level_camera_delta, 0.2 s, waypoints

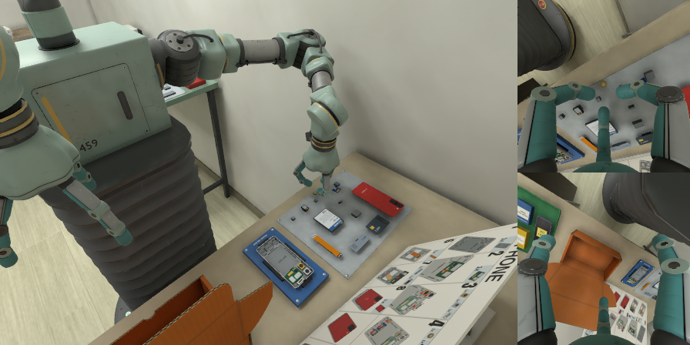R -272 310 254, 0 100 0, 75 0 67, 142, tips 0 -82 147, 71 41 147, -71 41 147. L 142 575 577, 0 100 2, 75 -1 67, 32, tips 0 27 133, 19 -11 133, -19 -11 133. Base. Camera 608, -3 66 75, 100 4 0

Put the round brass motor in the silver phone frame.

R500500501 L501505496498500500490t500494500i496502500m504502500 B500500500
